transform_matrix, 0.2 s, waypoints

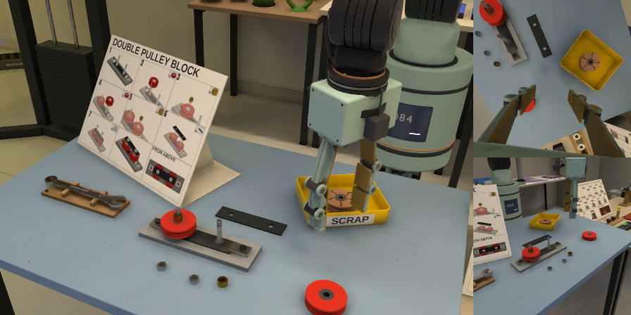R 828 -46 117, -2 0 -100, -85 53 1, 90. Camera 1529 75 635, -78 -36 -52, -42 91 0
matrix: -0.526 -0.850 -0.020 0.828 -0.850 0.527 -0.004 -0.046 0.014 0.015 -1.000 0.117; gripper: 0.090

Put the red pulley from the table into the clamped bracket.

matrix: -0.458 -0.889 -0.004 0.882 -0.889 0.458 0.002 -0.036 0.000 0.005 -1.000 0.115
